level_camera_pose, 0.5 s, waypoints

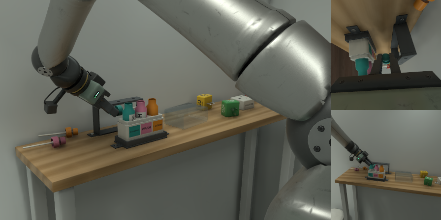R -142 264 906, 50 68 54, -66 -11 75, 17. Camera 343, 0 28 96, 100 -1 0
R465566476550568554434489575017

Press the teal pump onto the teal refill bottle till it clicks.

R467547475538575554492444583010
